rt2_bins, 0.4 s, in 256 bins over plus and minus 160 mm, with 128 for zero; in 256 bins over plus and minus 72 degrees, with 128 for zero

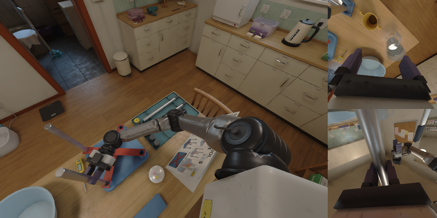R 482 -12 241, -6 100 0, -100 -6 0, 24. L 360 330 310, 0 0 -100, 0 100 0, 94. Base. Camera 188 -67 808, 22 -54 -82, -92 -38 0

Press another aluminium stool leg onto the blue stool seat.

0 128 128 105 128 128 128 217 128 128 128 128 128 128 0 128 128 128
